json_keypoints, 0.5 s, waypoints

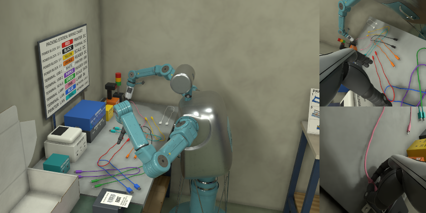R 650 -508 25, 36 -44 -83, -1 88 -47, 1, tips 18 34 106, 19 56 108, 6 44 65. L 425 332 199, 26 0 -97, -1 100 0, 96, tips 15 12 123, 21 -106 124, 4 -106 125. Base. Camera 3 1690 974, 16 -90 -40, -98 -19 4
{"right": {"points": [607.5, -455.5, 124.3, 650.5, -517.4, 30.3, 650.3, -498.6, 20.2], "thumb": [18.1, 34.1, 106.3], "index": [18.8, 56.5, 107.9], "middle": [6.3, 44.2, 64.9]}, "left": {"points": [394.0, 332.0, 315.4, 424.2, 390.2, 199.4, 425.0, 274.2, 199.4], "thumb": [15.2, 12.0, 123.1], "index": [21.2, -105.7, 124.2], "middle": [4.1, -106.3, 125.3]}, "base": [0.0, 0.0, 0.000]}

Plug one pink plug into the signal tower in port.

{"right": {"points": [611.9, -457.5, 123.9, 656.4, -517.6, 29.6, 655.8, -500.0, 20.2], "thumb": [18.0, 36.3, 105.2], "index": [19.5, 52.6, 105.9], "middle": [6.3, 44.2, 65.0]}, "left": {"points": [393.9, 332.0, 315.5, 424.1, 390.2, 199.5, 425.0, 274.2, 199.5]}, "base": [0.0, 0.2, 0.000]}
